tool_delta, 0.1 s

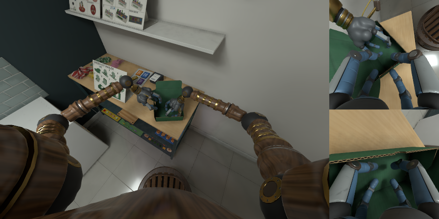R 47 828 543, -41 91 -2, -67 -28 68, 58, tips 0 -38 178, 40 0 179, 0 40 179, -38 -1 178. L -72 689 536, 59 81 2, 4 0 -100, 60, tips 0 40 179, 40 0 179, 0 -40 179, -39 -1 179. Base. Head 5 55. Camera 859, 0 82 57, 100 0 0

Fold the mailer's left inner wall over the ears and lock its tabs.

R498496512499501499518t500483505i500500500m500500500r481503506 L462496467500507501501t500501500i500500500m500500500r501500500 B500500499
